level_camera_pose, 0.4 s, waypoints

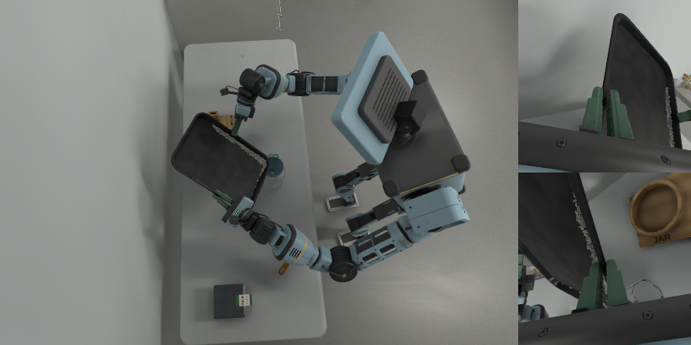R -106 1294 645, -34 71 -61, -3 64 76, 8. L -159 1265 385, -76 13 63, 58 -30 76, 8. Base. Camera 1562, -1 94 35, 100 1 0
R473824411466571439497564576008 L460816346424513563558470576008 B500500500

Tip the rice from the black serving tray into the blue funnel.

R474822411464571440495563577000 L460815347424510564559471575000
